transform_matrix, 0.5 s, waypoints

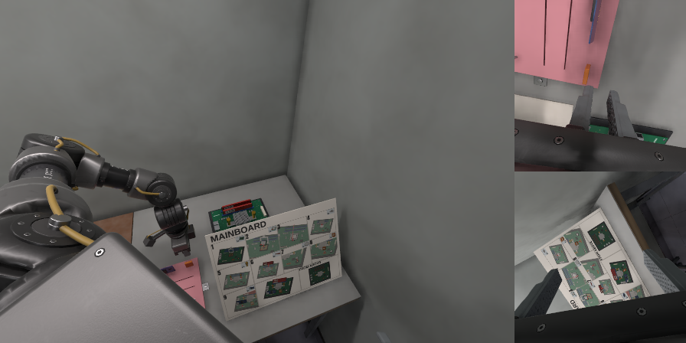R 326 -127 980, 67 53 -51, -51 -16 -84, 110. L 293 467 889, 0 0 -100, 60 80 0, 20. Base. Head 34 43. Camera 117 48 1624, 60 41 -69, 57 -82 0
right matrix: 0.535 -0.510 0.674 0.326 -0.829 -0.163 0.535 -0.127 -0.163 -0.844 -0.510 0.980; gripper: 0.110
left matrix: -0.799 0.601 0.000 0.293 0.601 0.799 0.001 0.467 0.001 0.001 -1.000 0.889; gripper: 0.020
base: 0.000 0.000 0.000
head: 0.602 0.758

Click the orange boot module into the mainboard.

right matrix: 0.534 -0.511 0.673 0.327 -0.829 -0.162 0.535 -0.127 -0.164 -0.844 -0.511 0.980
left matrix: -0.800 0.600 -0.002 0.274 0.600 0.800 -0.001 0.452 0.001 -0.002 -1.000 0.864
